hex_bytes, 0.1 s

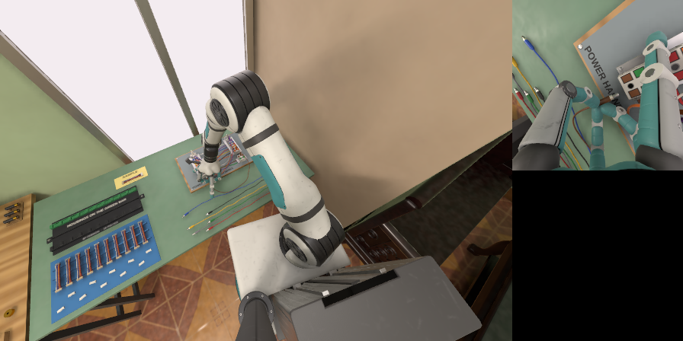R -238 801 425, -21 93 -29, 77 34 54, 2, tips 0 -9 132, 100 -32 140, 7 9 132, -4 5 132, -89 -29 145. Base. Camera 832, 0 85 52, 100 0 0

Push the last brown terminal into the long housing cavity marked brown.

80A7FD8017FB7E3811FFF8007EB80E80080080080D80E80E80080D80D800800800800800800
